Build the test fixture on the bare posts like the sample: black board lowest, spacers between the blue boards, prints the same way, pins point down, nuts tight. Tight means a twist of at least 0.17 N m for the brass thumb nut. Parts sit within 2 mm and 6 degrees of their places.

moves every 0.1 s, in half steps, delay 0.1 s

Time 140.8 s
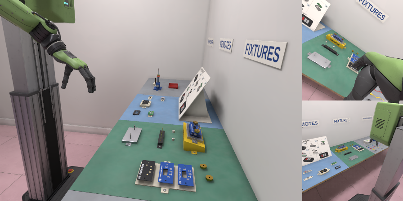C518 R433550432500600500599500484096t515488623i521606624m504606625r487607622e365456396

hold
Rm500498500
Ri498500500m500481499r500489501
Ri496500500m500456485r500458494
Ri495500500m502444462r502436467
Rm502458456r503448447
Ri498500500m502481468r502477457
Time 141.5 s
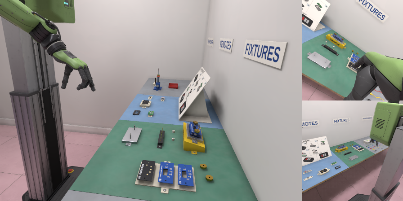C518 R433550432500600500599500484073t515488623i516605624m505548592r489543592e365456396

Rr501496478
Rm500499494r500499493
Rt500501500i500499500m500500495r500500495
R508498490499504496500t500509501i499491501r500501496
R520498474498512490500t500513501i500488501
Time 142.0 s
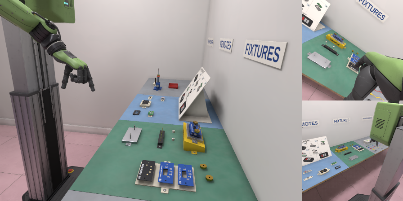C518 R434550432501600500599499483067t515490624i515602625m506543575r490540567e365457396

R531496458497522482500t500514500i500485496
R538496449498528478500t500512494i500486490
R541496444498530478500t500513486i501486483
R543496446496532478500t501511484i500495492
R547496445497534480500t500505491i500497493
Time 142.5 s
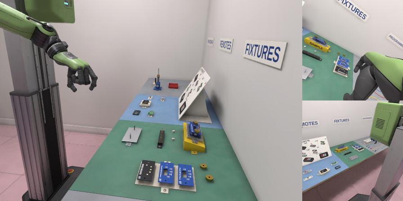C518 R442549420516599497592484464035t516511615i516579612m506543574r490540566e354469400

R549496447497536482500t499502497i499500499
R549496447496536487500t499504500i500495498m500500499r500500499
R551498446496538489500t500501497i500499498m500500501r500499500
R555496444497538494500t500503500i500496499m500500499r500500499
R557494441500540498500t500508499i501493497m500500497r500500497
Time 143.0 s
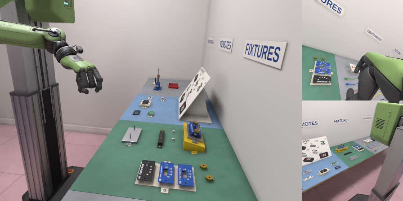C518 R456548405525596486571472435028t516516608i516576608m506543574r490540566e353499415

R556492439500540502500t500499499i500502499m500501500r500500501
R554490436503538506500m500500501r500500501
R549490434506536509500r500500502
R547490433508536513500m500500501
R549490432511534514500
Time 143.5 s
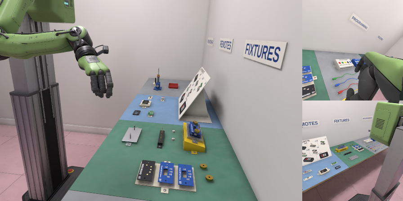C518 R468547391516597484549478416030t516516607i516578607m506543574r490540566e371512423

R551490432515532516500
R551492432517528513500
R549492432518524511500
R540492440516518507500
R530494452511512502500
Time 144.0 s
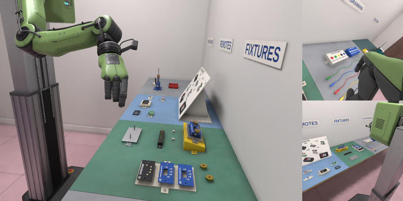C518 R483546374500600498527498404030t516516607i516578607m506544574r490540566e406507426

R515496469504506499500
R505496485
hold
R498498500500500500500
hold
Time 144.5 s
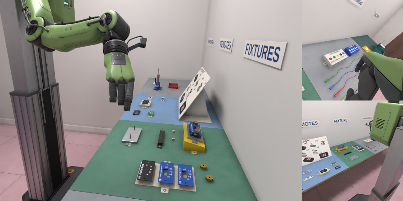C518 R485545370500600500525500403030t516516607i516578607m506544574r490540566e411504426

hold
B500500502
B500500508
B500500518
B500500528
B500500537
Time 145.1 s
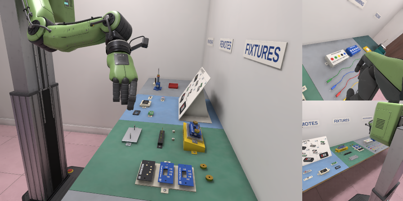C518 R489545374500600500528500404030t516516607i516578607m506544574r490540566e415504428

R503500504 B500500545
B500500553
B500500559
R500498502 B500500565
B500500571
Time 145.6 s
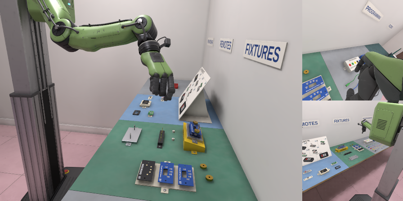C518 R515545399500600500544500410030t516516607i516578607m506544574r490540566e433504439

B500500577
B500500581
R500500502 B500500584
B500500586
R500498502 B500500588
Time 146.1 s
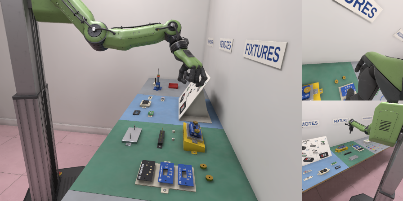C518 R544545445500600500568500426030t516516607i516578607m506544574r490540566e455504462

R500498502 B500500588
B500500587
B500500585
B500500582
B500500579
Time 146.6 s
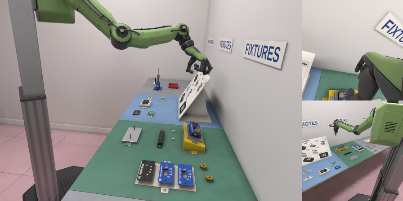C518 R560545504500600500587500451030t516516607i516578607m506544574r490540566e470504492

B500500574
B500500569
B500500562
R500500498 B500500555
B500500547
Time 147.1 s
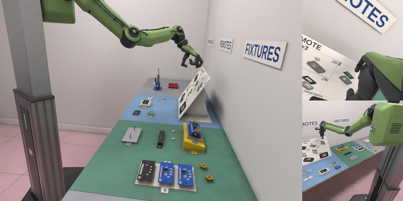C518 R559545552500600500596500474030t516516607i516578607m506544574r490540566e475504517

B500500540
B500500531
B500500522
R500500498 B500500512
R501500496 B498500507
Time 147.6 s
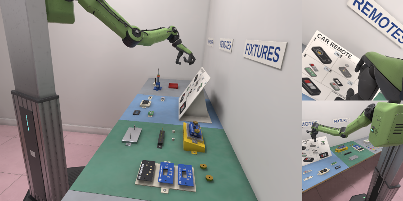C518 R555545575500600500599500485030t516516607i516578607m506544574r490540566e475504528

B490500511
B477500524
R496496501 B463499540
B451498554
R491494497 B442497564
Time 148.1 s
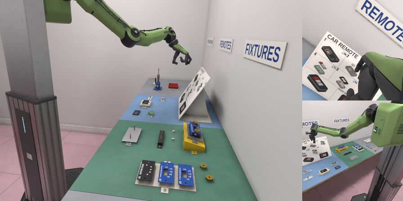C518 R548546580499600500600500491030t516516607i516578607m506544574r490540566e470504528

B436496569
R498500498 B434496572
B435496570
B439496565
B446497558
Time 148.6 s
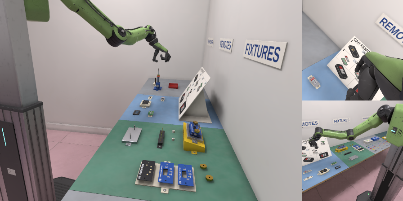C518 R511545594500600500598500518030t516516607i516578607m506544574r490540566e449504523

B456498546
R503502504 B468499533
R505504505 B483499518
R505504505 B493499505
R503504506 B492499494
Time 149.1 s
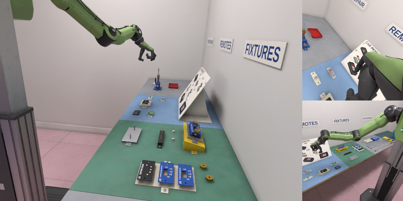C518 R493545596500600500595500530030t516516607i516578607m506544574r490540566e442504519

B483500487
B473500479
R500492486 B464500472
R500494488502500500500 B455501466
R501498496 B447502460
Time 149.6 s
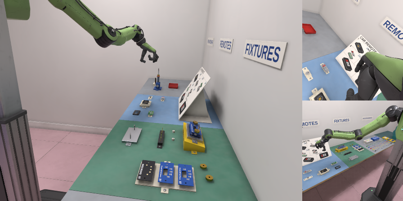C518 R499545576500600500597500525030t516516607i516578607m506544574r490540566e444504498

B441502456
B436502454
B431503451
B428503447
B426504447
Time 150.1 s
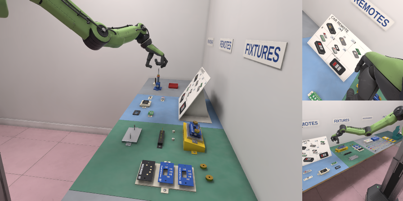C518 R509546518500600500600500509030t516516607i516578607m506544574r490540566e441504448

B426504447
B427504448
B429503450
B432503452
B437503455
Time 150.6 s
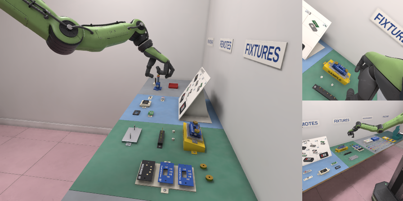C518 R508545450500600500600500490030t516516607i516578607m506544574r490540566e429504395

B443503459
B450502466
B457502472
B466501477
B475501483
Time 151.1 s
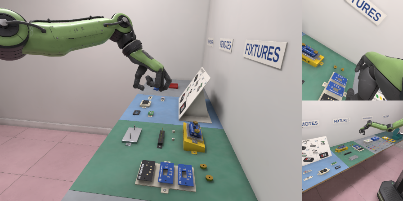C518 R500545402500600500597500477030t516516607i516578607m506544574r490540566e415504361

R501502506 B485501491
R501502506
hold
hold
hold
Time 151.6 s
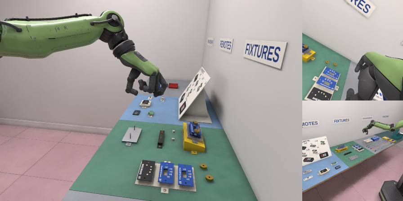C518 R497545395500600500597500475030t516516607i516578607m506544574r490540566e413504357

hold
hold
hold
hold
B500500500
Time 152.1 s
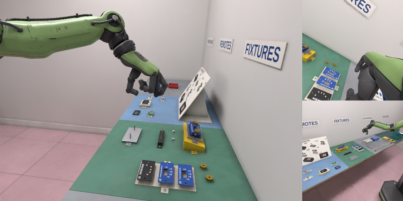C518 R497545394500600500597500475030t516516607i516578607m506544574r490540566e413504356

R500502500
R500510498e500510500
R498520500e500522500
R498532502e500534500
R500540502e500540500
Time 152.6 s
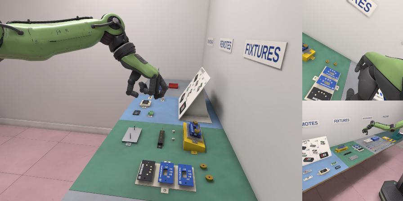C518 R497548394500600500597500475030t516516607i516578607m506544574r490540566e413508356

R500550500e500544500
R500554500e498546500
R500552500e498546500
R500546500e500546500
R500544502e500546500
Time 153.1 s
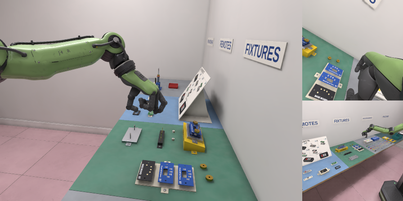C518 R497561394500600500597500475030t516516607i516578607m506544574r490540566e412520356

R500546502e500546500
R500548500e500546500
R498544500e500546500
R498544500e500546500
R500544500e500546500
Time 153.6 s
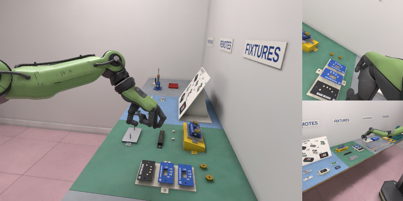C518 R497573394500600500597500475030t516516607i516578607m506544574r490540566e412532356

R500546500e500546500
R500546500e500546500
R500548502e500546500
R500546500e500546500
R500546502e500546500
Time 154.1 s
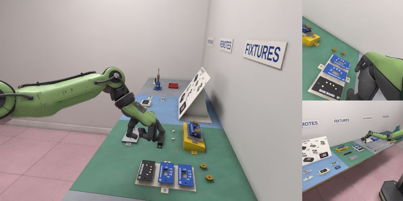C518 R497585394500600500597500475030t516516607i516578607m506544574r490540566e412544356

R500546500e500546500
R498548500e500546500
R498544500e500544500
R500542500e500544500
R500536502e502544500
